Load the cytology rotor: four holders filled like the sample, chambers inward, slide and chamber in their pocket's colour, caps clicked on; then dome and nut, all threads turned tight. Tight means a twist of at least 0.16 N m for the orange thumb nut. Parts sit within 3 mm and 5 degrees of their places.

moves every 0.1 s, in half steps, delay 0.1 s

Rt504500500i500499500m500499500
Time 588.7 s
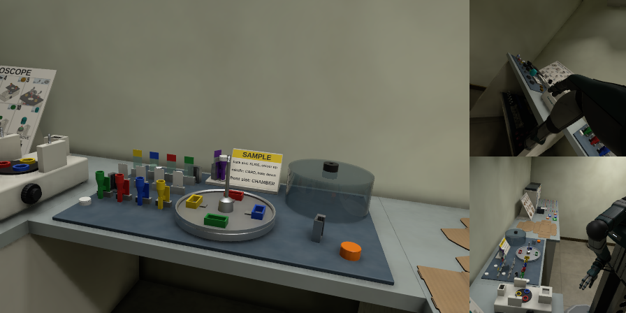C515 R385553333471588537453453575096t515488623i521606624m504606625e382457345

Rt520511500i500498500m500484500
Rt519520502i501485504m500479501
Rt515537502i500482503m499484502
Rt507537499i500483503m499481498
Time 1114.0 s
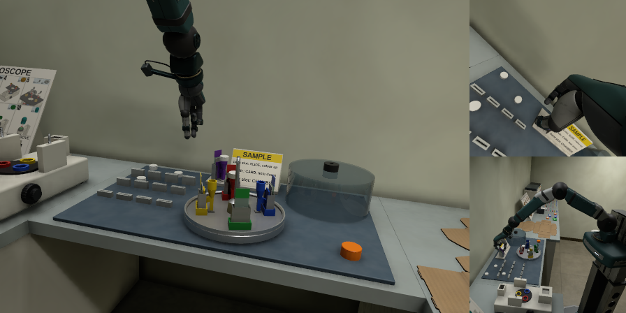C515 R472544465505599490519509598018t515523624i515570625m506543575e450429377

R464584536513484491500
R480590517506492495500
R492574506
R497548502
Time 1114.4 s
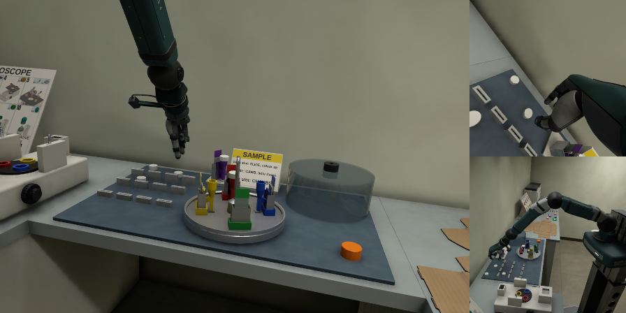C515 R465560472512599498508501600018t515523624i515570625m506543575e446442384

R500522500
hold
hold
hold
hold
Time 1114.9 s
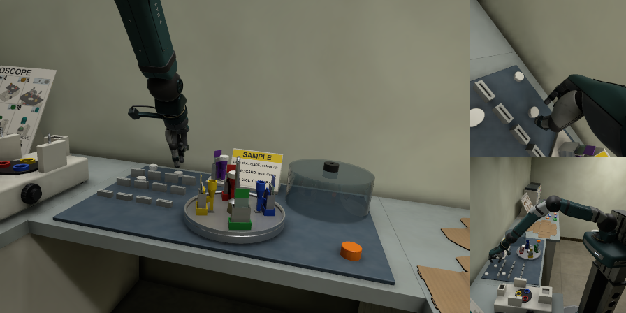C515 R465565472512599499508500600018t515523624i515570625m506543575e446447385

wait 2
R497512500
R496524501
R497530500
R499528498
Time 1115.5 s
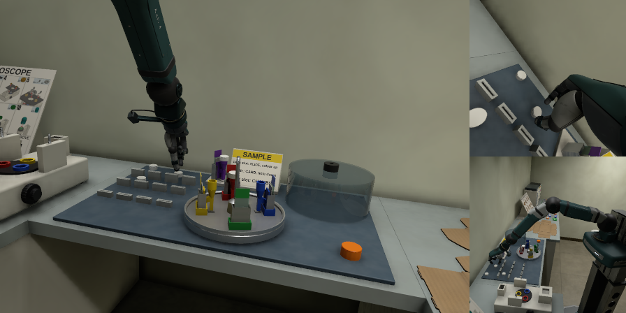C515 R465568472512599499508500600018t515523624i515570625m506543575e446449385

R500522500502500499500
R498516501
hold
R500502500
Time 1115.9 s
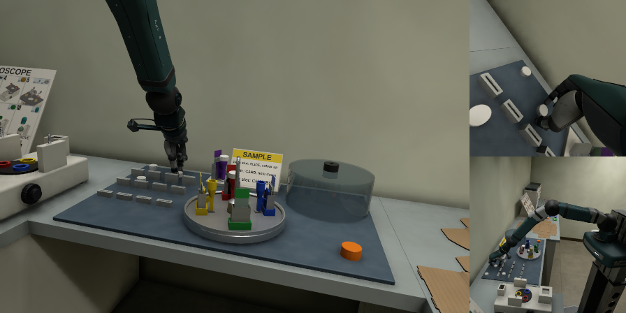C515 R464572472512599499508500600018t515523624i515570625m506543575e446453386

hold
hold
Rt500505500i500496500
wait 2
Rt500505500i500496500
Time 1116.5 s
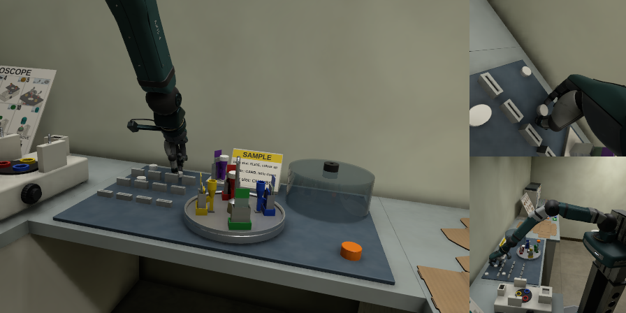C515 R464572472512599499508500600016t515524624i515568625m506543574e446454386

Rt500505500i500496500
Ri500496500
Rt500501500i500499500
Rt501505499i501496499m500500499
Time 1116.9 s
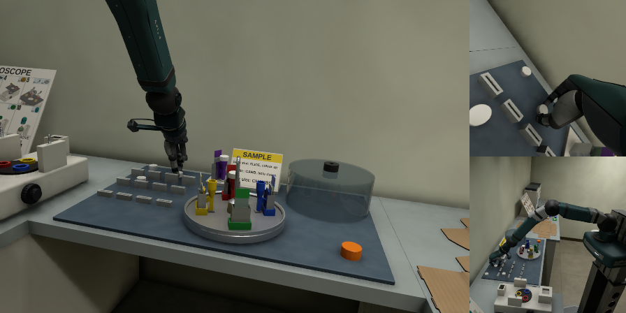C515 R464572472512599499508500600011t515528625i515564626m506543574e446454386

Rt501509497i501492497m500500497
Rt501511497i501491497
Rm500500497
Rt501511497i501491498m500500497
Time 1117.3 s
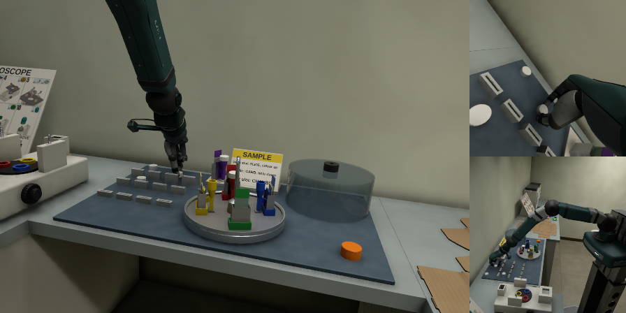C515 R464572472512599499508500600009t515529624i516563625m506544572e446454386

Rm500500497
Rm500500497
hold
R500492500m500500497
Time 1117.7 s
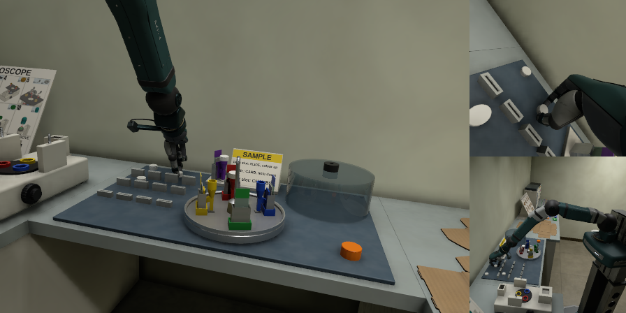C515 R464572472512599499508500600009t515530624i515563625m506544569e446454386

R500476500
R502452499500502500500
R504428495500504503500m500500497
R510412490501508504500
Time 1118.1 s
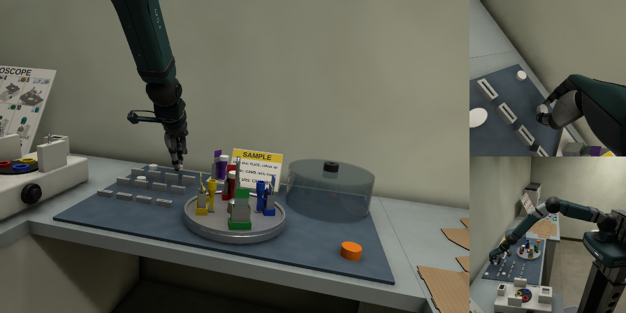C515 R465565472512599499508500600009t515530624i515564625m506544566e446449385

R518404480501510504500
R528410467501510504500i502490497m500501498
R542422452500512503500
R554442439500514503500
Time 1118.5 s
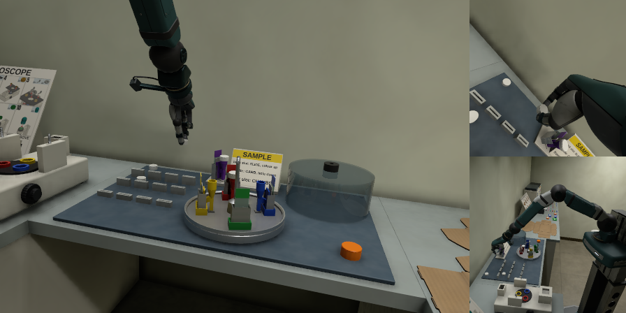C515 R469546466509600500516499599009t515530624i516563625m507544563e447432380

R563464427498516501500
R569484421498516501500
R570496420500518500500
R572500419500518500500
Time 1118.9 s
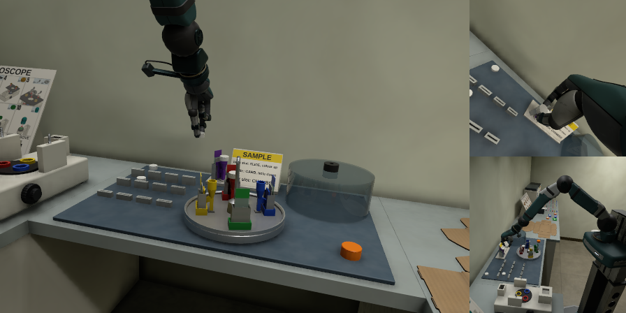C515 R482539451508600499527499596009t515530624i516563625m507545562e452420371

R572500419499518498500
R572500419497518500500
R572500419497516500500
R572502419498516497500
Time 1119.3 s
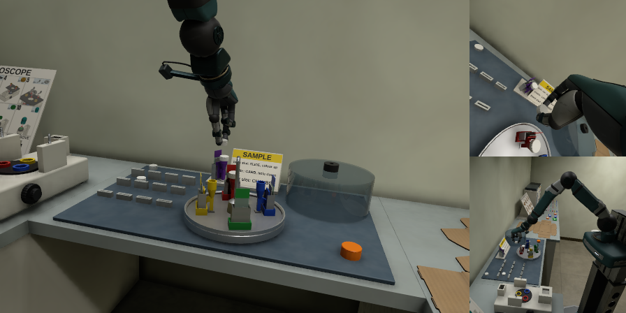C515 R496539434507600497540499592009t515530624i516563625m507545562e459414364

R571504417498516497500
R569512421498514497500
R565522426496512495500
R553532440498510497500
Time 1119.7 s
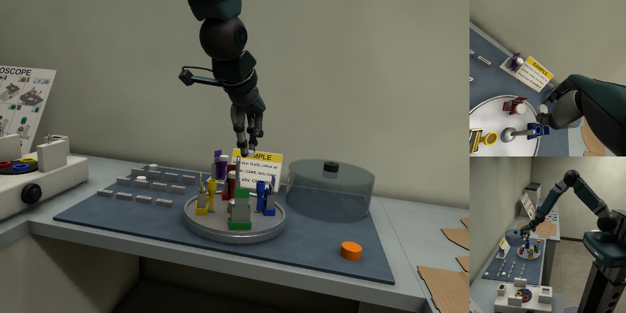C515 R511541417509599495550499587009t515530624i516563625m507545562e466412357

R534538461497508500500
R518532480
R507516493
hold
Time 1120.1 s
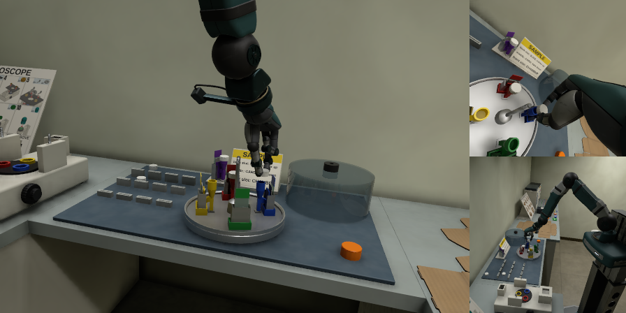C515 R517548410510599493553501585009t515530624i516563625m507545562e472416356

hold
hold
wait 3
R498506504
R496512508
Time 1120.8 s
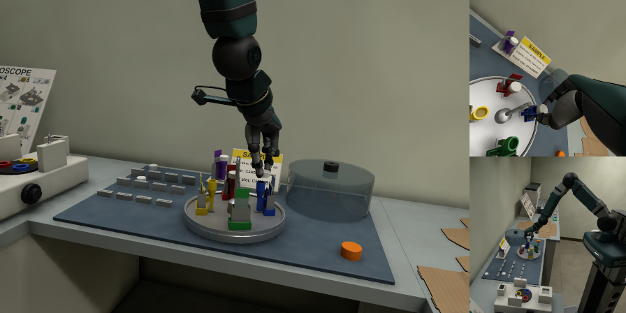C515 R517548410510599493553500585009t515530624i516563625m507545562e473417356

R496516505500498500500
R497514502
R498512501
R498510501
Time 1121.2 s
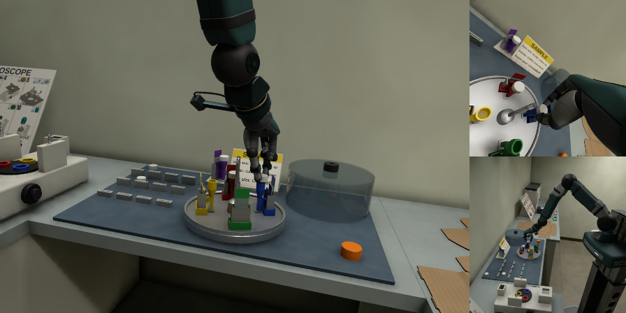C515 R516551411510599493553500585009t515530624i516563625m507545562e473419358

R500510500
R500510500
hold
hold
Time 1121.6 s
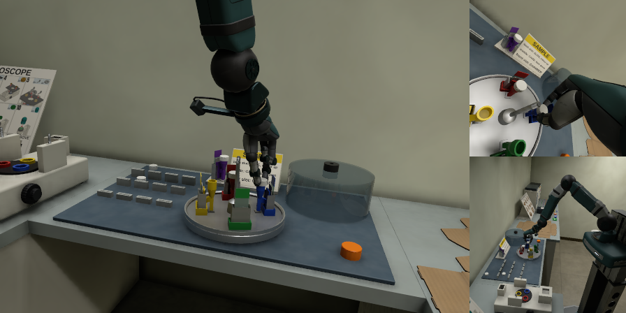C515 R516553411510599493553500585009t515530624i516563625m507545562e474420359

hold
Rt500505499i500495499
Rt500499500i500499500
Rt500498500i500502500
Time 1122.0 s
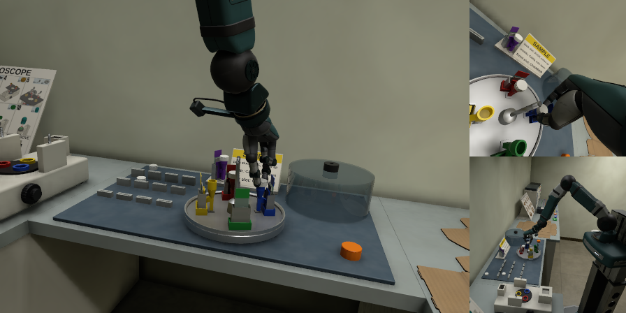C515 R516553411510599493553500585009t515530624i516563625m507545562e474421359

Rt500496500i500504500
Rt500495500i500506500m500499503
Rt500495500i500506500m500499507
Rt500497500i500503500m500498507
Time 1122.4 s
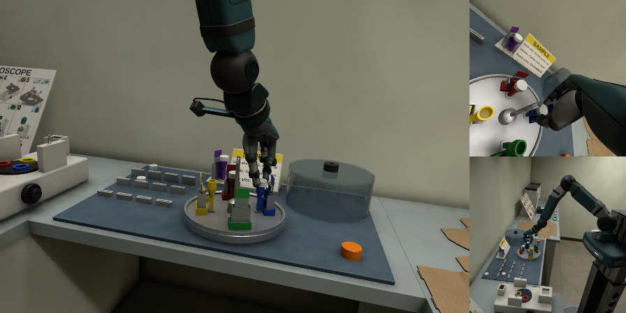C515 R516553411510599493553500585015t515526624i516567625m507545563e474421359

Rm500499507
Rm500500505
Rm500501504
Rm500500502
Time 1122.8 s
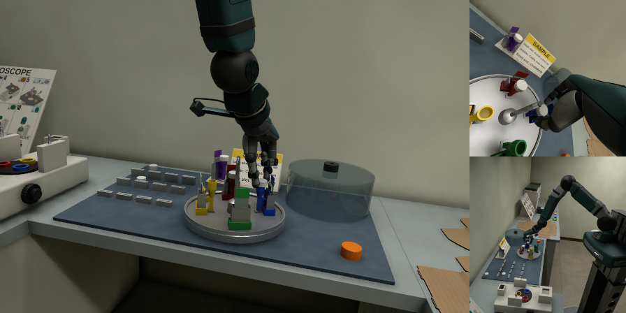C515 R516553411510599493553500585019t515523624i516570625m507543572e474421359

Rm500500502
hold
R500494500t501503500i500497500
R500482500497498502500t501513497i501487497m500501498
R501480504487494507500t500506499i500495499m500501500
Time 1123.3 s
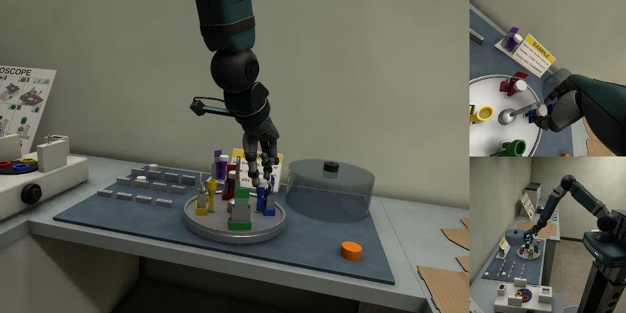C515 R516552411510599493553501585017t515524624i516569625m507543574e474420359

R504490512473488514500t501515496i501486496m500500497
R506498518461482521500t500499501i500500501m500500501
R507506520454478528500t501507499i501493499m500500498
R507510520453478531500t499491503i499509503m500500502
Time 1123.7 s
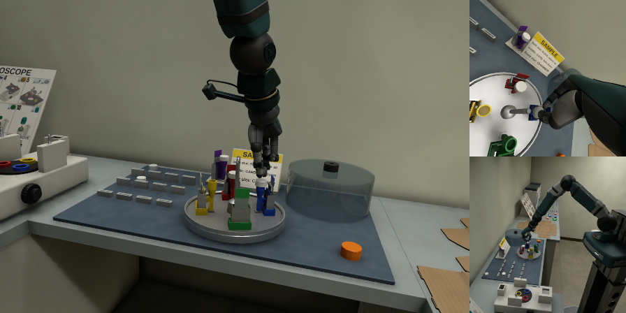C515 R517550413500596472542525587002t516535622i516559623m507543573e473420359

R506510518455478530500
R503512515464480526500
R501514512476486518500i499504500
R499514506485494511500
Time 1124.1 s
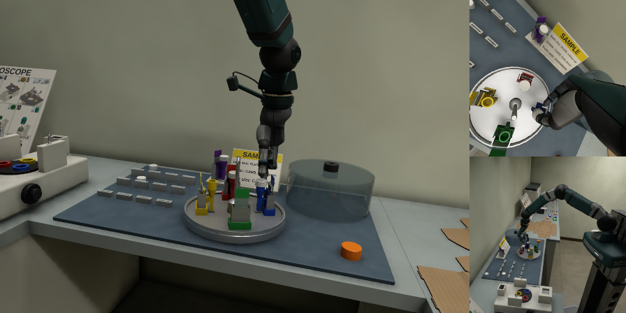C515 R517552415488583445521556580012t515528625i516566626m507544574e477435366

R500514503
R500516500
R500516500500500500500
R501516502
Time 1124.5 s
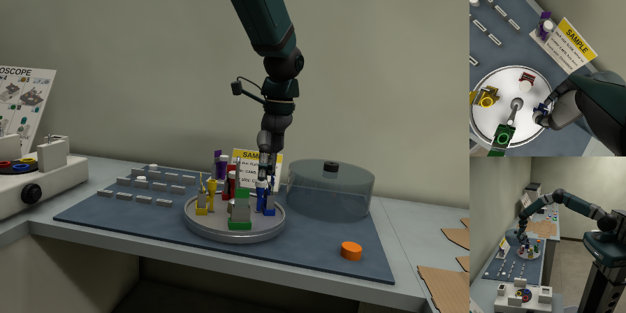C515 R517555416486580441518560578016t515524625i515567625m507544574e478443368

R501518504t500503499
R502520506
R502522506t501509498
R502522503t501512498
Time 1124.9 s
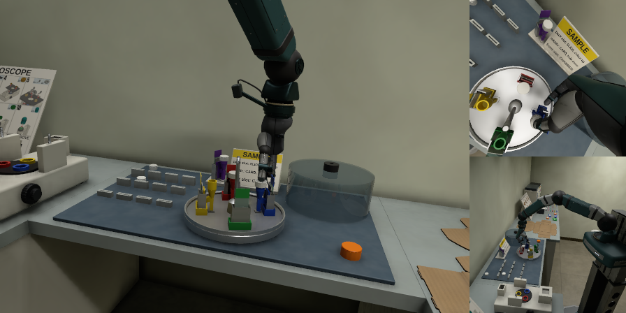C515 R518556417486579441518561577024t514517625i515567625m507544574e478446369

R500518500t501516498
Rt501520498
Rt501522497
Rt501524497
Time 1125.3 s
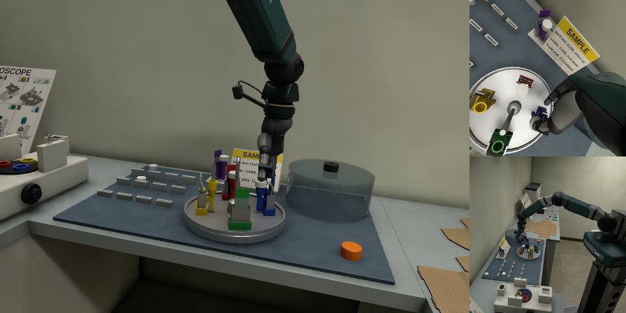C515 R518557418486579441517561577025t515515625i515567625m507544574e479448369

R500516497t502525496
R500520500t502526496
R502524503t502528495
R502526503t502529494
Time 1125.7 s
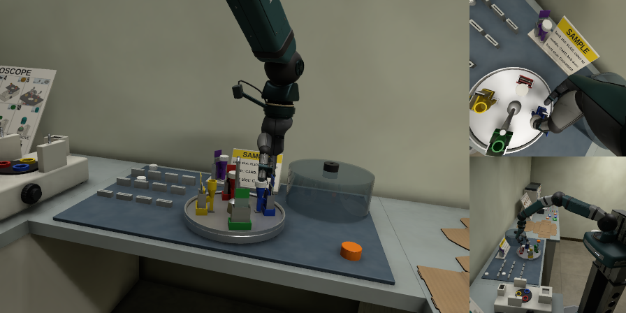C515 R518557418486579441517561577024t515517625i515567625m507544574e479448369

Rt502532493
Rt502534492
Rt503536492
R500522497t503535491i500503500
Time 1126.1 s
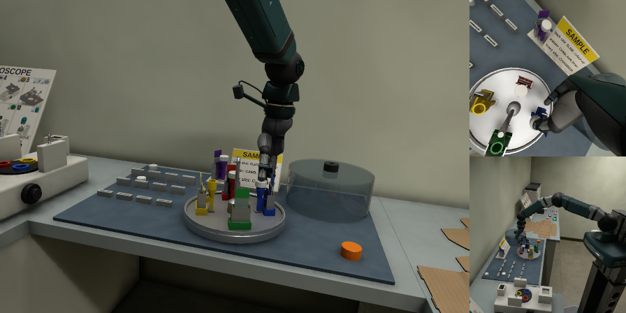C515 R518557419486579440517561577025t515516625i515567625m507544574e479449369

R499504488t503536491
R497482482t503535490
R488452494506498495500t503532490
R475428513508494494500t502522492
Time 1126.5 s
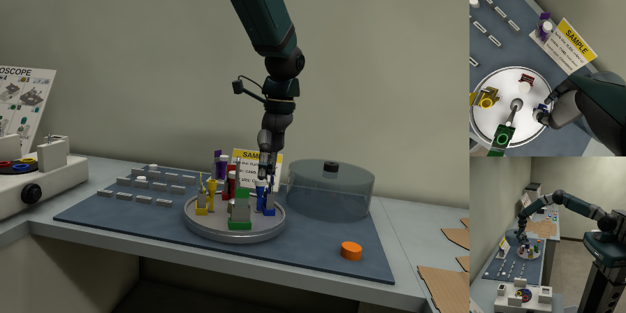C515 R517553416486579441517561577003t516539621i515570625m507544574e478444368

R449436539511490492500t499492503
R426464558513488491500t498476507
R415488571516486491500t497474507
R414498572517486490500t499482504
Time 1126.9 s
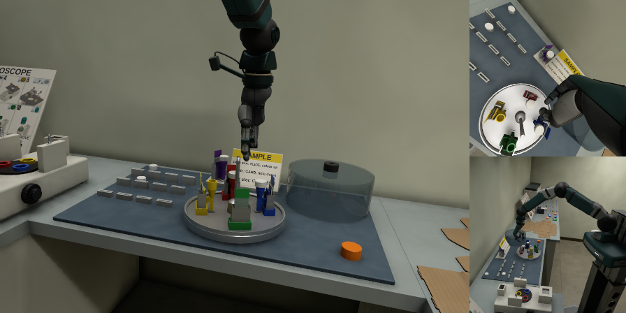C515 R506543426495585447515553583005t516536622i515570625m507544574e470431368

R413498570520484490500t499491502
R410498570522482489500
R410498570523482491500
R410500570523482491500
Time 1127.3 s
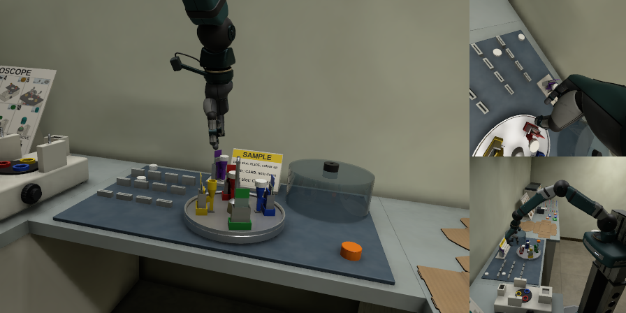C515 R488543441508591460507539592019t515523625i515570625m507544574e459427373

R410500570524482492500
R410500570524482492500
R411500569524482492500
R411500569524482492500
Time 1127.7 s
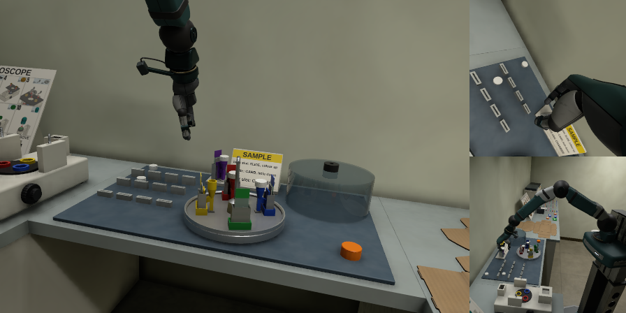C515 R470543457518596478496523597019t515523625i515570625m507544574e449426376

R413500570524482495500
R413504570522484496500
R420522570519486499500
R432544566516488498500
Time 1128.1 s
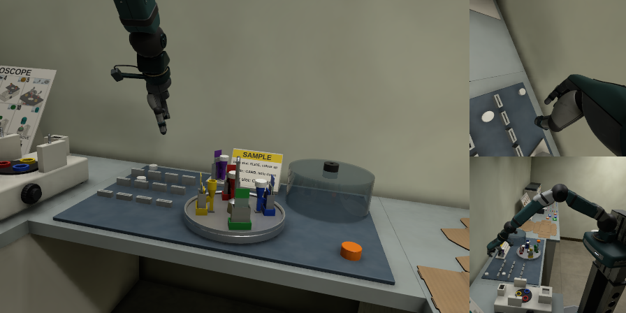C515 R452543473523597496484507598019t515523625i515570625m507544574e439430380

R457570553513492498500
R481588538509496499500
R495582524504498499500
R501564512
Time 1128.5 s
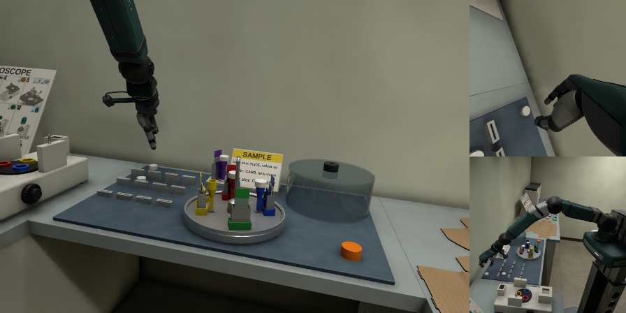C515 R444558483524597505479501598019t515523625i515570625m507544574e435446386

R501536504
hold
hold
hold
hold
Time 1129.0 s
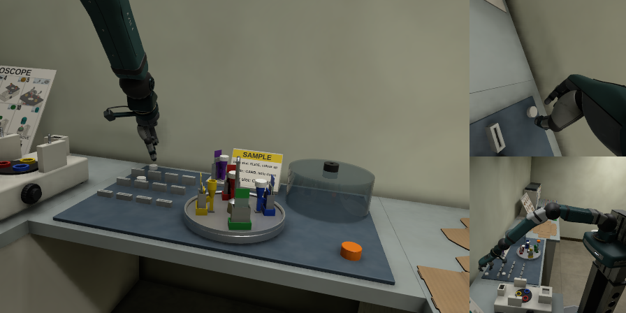C515 R444565484524597505479500598019t515523625i515570625m507544574e435454388

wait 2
R500512497
R499524496
R499530498
R498528501
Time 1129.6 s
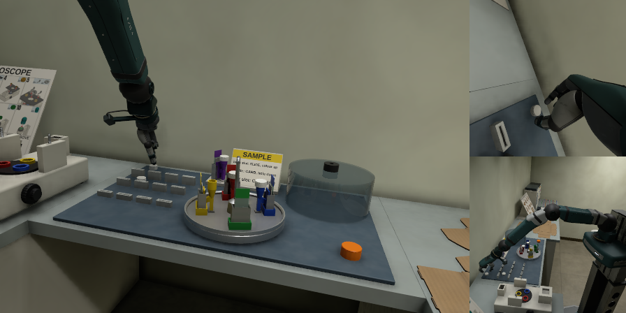C515 R444568484524597505479500598019t515523625i515570625m507544574e435456388

R500524500
R500516500
hold
hold
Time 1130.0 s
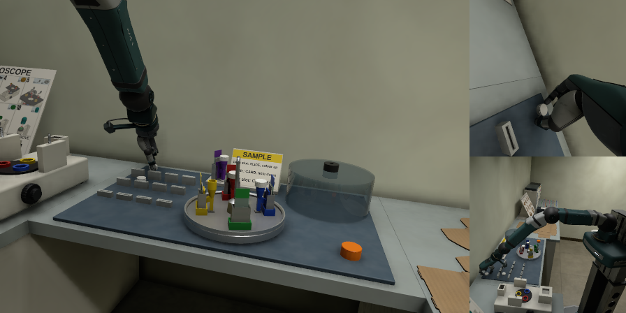C515 R444572484524597505479500598019t515523625i515570625m507544574e435461389

hold
Rt500507500i500495500
hold
hold
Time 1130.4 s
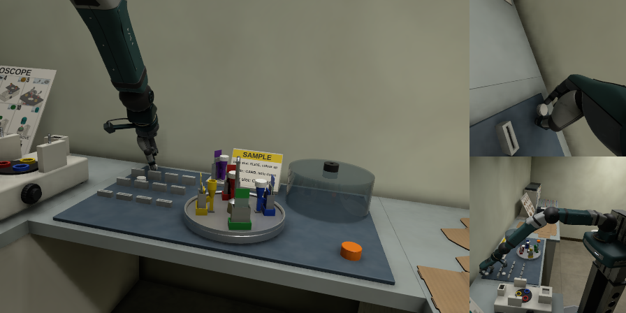C515 R444572484524597505479500598017t515524625i515568625m507544574e435461389

Rt501507499i500495500
Ri500495500
Rt501506499i500495500
Rt501503499i501497499
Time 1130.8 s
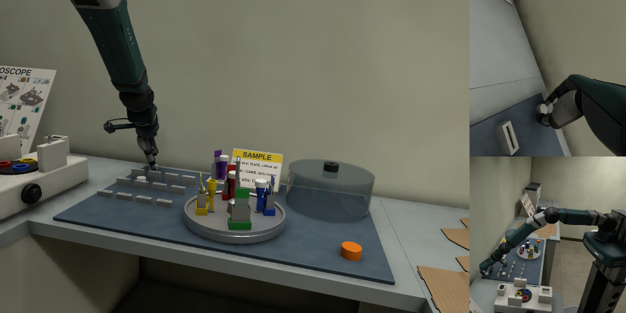C515 R444572484524597505479500598010t515529625i515565626m507544574e435461389

Rt501508498i501493498m500500497
Rt501511497i502490497
Rm500500497
Rt501511497i502489497m500500497
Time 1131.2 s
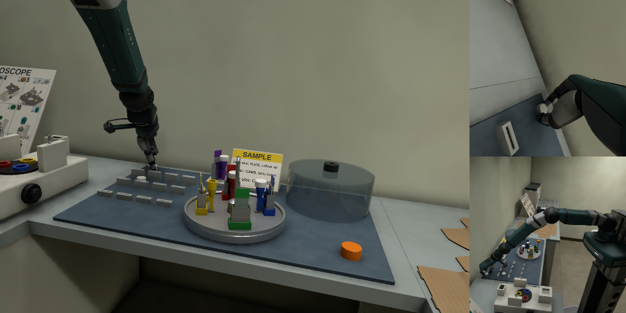C515 R444572484524597505479500598008t515530624i515564626m507544572e435461389

Rm500500497
Rm500500497
Rm500500497
hold
R500494500m500500497
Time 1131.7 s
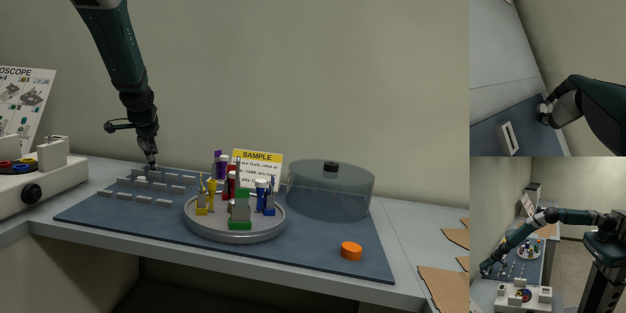C515 R444572484524597506479500598008t515531624i516564626m507544568e435461389

R499476498
R499450496t500510498m500500497
R501426487500504503500
R507412475501508504500
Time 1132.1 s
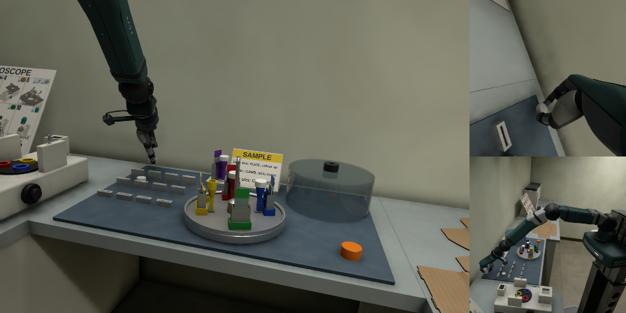C515 R444565483524597505479500598008t515531624i516564626m507544565e435456388

R514408461499510506500t501510497m500501498
R526420444498510504500
R545442428500512503500
R558466416500516503500
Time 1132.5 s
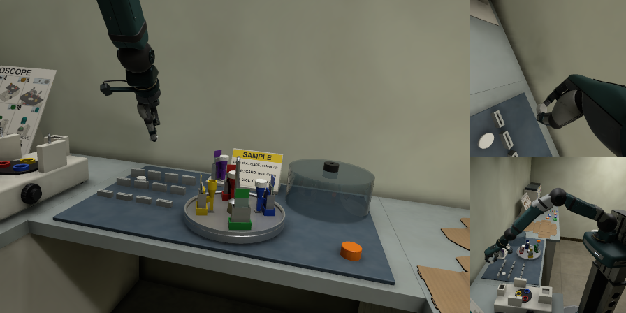C515 R447549475521598504485499599009t514531624i516564626m507545563e436435383

R566486410500516503500
R569496411498518501500
R569500411498518501500
R569500411498518501500
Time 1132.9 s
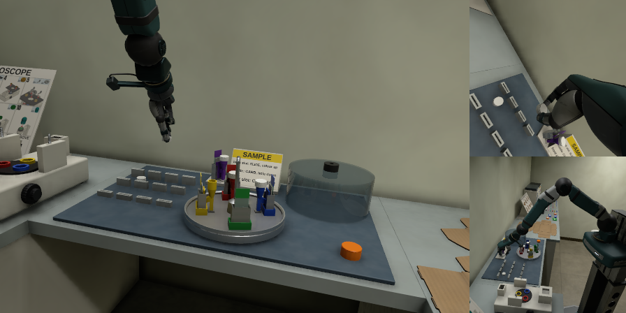C515 R461544455519598502499498600009t514531624i516564626m507545562e442422375

R571500410500518500500
R569500411499518498500
R569500411497516500500
R569502411498516497500
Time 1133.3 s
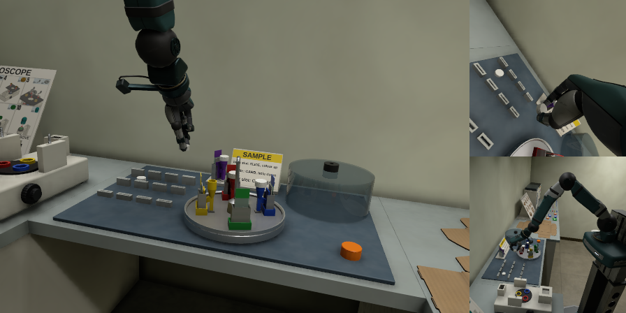C515 R475544436519598500512498599009t514531624i516564626m507545562e450415369

R571502410498516497500
R569502411498516497500
R567504415496514495500
R558512426496512495500
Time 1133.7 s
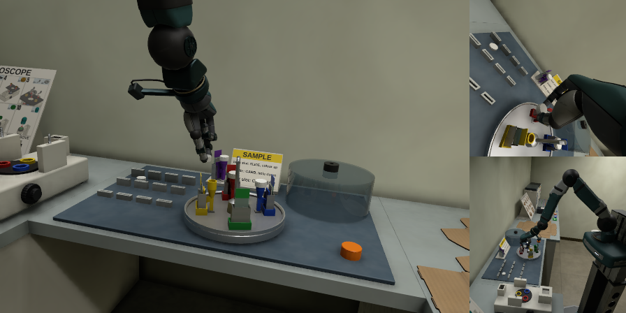C515 R489544417521598496523499597009t514531624i516564626m507545562e458411362

R543518444496508495500
R529518465498504497500
R514510482
hold
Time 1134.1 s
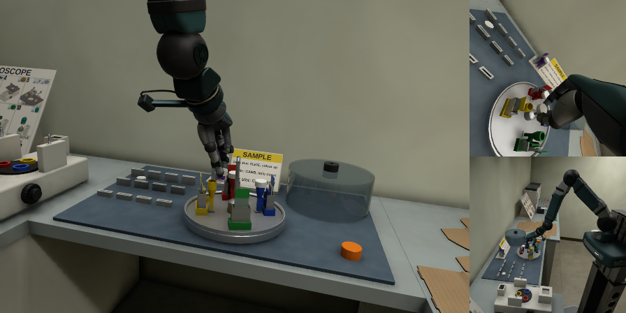C515 R496548407524597493528500596009t514531624i516564626m507545562e464412359

hold
hold
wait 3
R494502502
R485506503500498500500
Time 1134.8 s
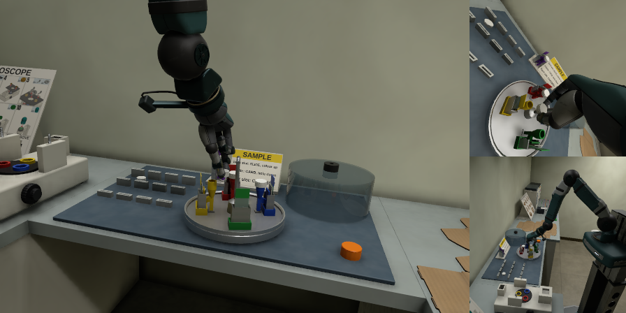C515 R497548406524597493528500596009t514531624i516564626m507545562e464412359

R479508505500496500500
R477508506500494500500
R484510504
R491512501500498500500
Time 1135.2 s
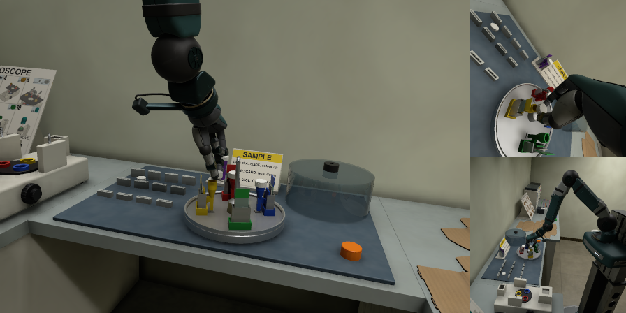C515 R493549407524597494526500597009t514531624i516564626m507545562e463413360

R497512502
R498510501
R500510500
R500510500
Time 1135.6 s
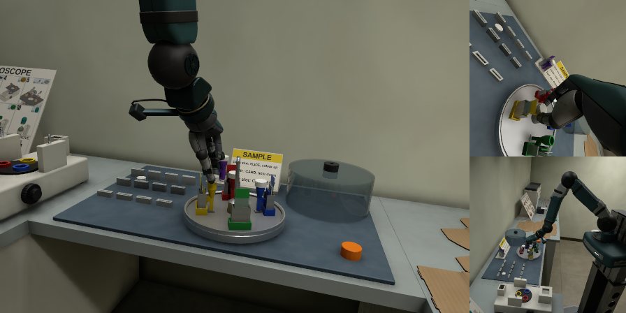C515 R492552408524597494525500597009t514531624i516564626m507545562e463415362

hold
hold
Rt502510498i501488496
hold
